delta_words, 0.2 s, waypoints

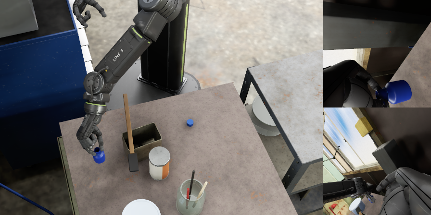R -202 931 964, 64 24 -73, -75 0 -66, 38, tips 13 5 105, 13 74 105, 5 37 62, -9 33 55, -18 33 50. L -182 1107 595, 42 73 -54, 81 -3 59, 6, tips 13 -26 105, 13 -51 105, 6 -38 55, -9 -36 48, -19 -35 43. Camera 1349, 1 83 56, 100 -1 0

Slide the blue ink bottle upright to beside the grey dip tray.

R down 2 away 1 close 1t500500500i500501500m500501500r500501499l500500500 L down 2 close 6t501493498i501507498m500500500l501500500
